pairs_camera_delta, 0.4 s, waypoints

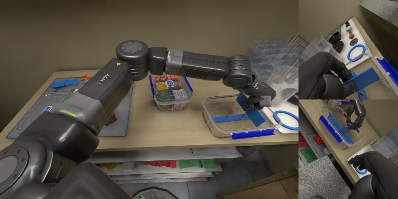R 581 161 254, 4 68 73, -44 -64 63, 96, tips 15 -12 123, 21 106 124, 4 106 125, -13 107 122, -28 104 102. L 401 33 473, 24 65 72, -96 24 11, 2, tips 15 -42 123, 21 -55 126, 4 -63 125, -13 -59 123, -28 -65 110. Base. Head 34 43. Camera 1342, -4 -69 -73

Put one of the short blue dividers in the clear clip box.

R: position x=+0 y=+0 z=+0 thumb thumb_x=+0 thumb_y=+0 thumb_z=+0 index index_x=+0 index_y=+0 index_z=+0 | L: position x=+0 y=+7 z=+3 rotation rx=+0.3 ry=-1.7 rz=-1.8 grip=-2 thumb thumb_x=+1 thumb_y=-8 thumb_z=-3 index index_x=+0 index_y=+7 index_z=-3 middle middle_x=+0 middle_y=+0 middle_z=+0 ring ring_x=+0 ring_y=+1 ring_z=-1 little little_x=+0 little_y=+0 little_z=+0 | base forward=+0 left=+0 turn_left=+0.0
